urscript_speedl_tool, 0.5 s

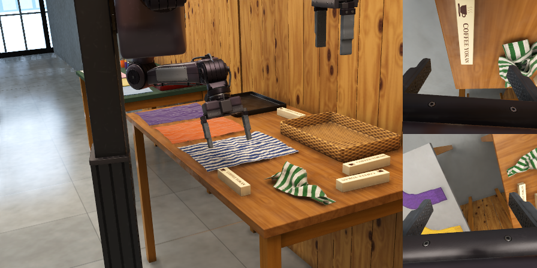R 252 138 967, 0 100 0, -16 0 99, 110. L 55 453 1349, 16 92 -35, 95 -5 30, 110. Base. Camera 588, -2 30 95, 100 6 0

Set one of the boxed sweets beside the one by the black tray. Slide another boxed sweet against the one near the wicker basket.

speedl(in_tool([0.000, 0.000, 0.000, 0.00, 0.00, 0.00]), a=5) # right
rq_move(0) # right
speedl(in_tool([0.032, -0.014, 0.003, 0.02, 0.08, -0.17]), a=5) # left
rq_move(0) # left
set_base([0.000, 0.000, 0.000])
